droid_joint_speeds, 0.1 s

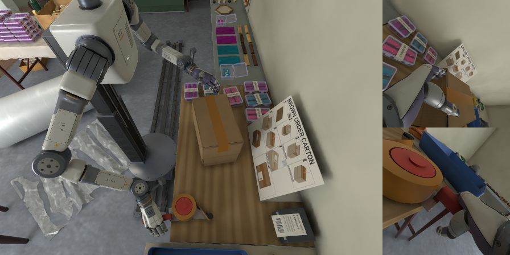R joints -41 43 3 90 -24 -43 109, 249 -598 773, 13 -17 -98, 48 -85 21, 56, tips 15 12 125, 21 83 125, 4 82 125, -12 83 122, -28 85 109. L joints 4 35 -39 112 30 -13 104, 476 19 1030, 18 -98 -1, -92 -17 35, 96, tips 15 10 124, 21 -103 125, 4 -105 126, -13 -104 122, -28 -103 103. Torso joints 853. Base. Camera 433 -711 1719, -5 56 -82, 100 3 -5

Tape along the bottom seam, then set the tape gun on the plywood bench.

[-0.40, 0.18, 0.24, 0.50, 0.22, -0.25, -0.04, 0.27, 0.000, 0.000, 0.000, 0.000, 0.000, 0.000, 0.000, 0.000, 0.000, 0.000, 0.000, 0.000, 0.000, 0.000, 0.000, -0.01, 0.02, 0.00, 0.00, 0.01, 0.03, 0.00, 0.22, 0.006, -0.011, 0.006, 0.000, 0.000, 0.000, 0.000, 0.000, 0.000, 0.000, 0.019, 0.003, 0.000, 0.000, 0.000, 0.003, 0.000, 0.000, 0.00]
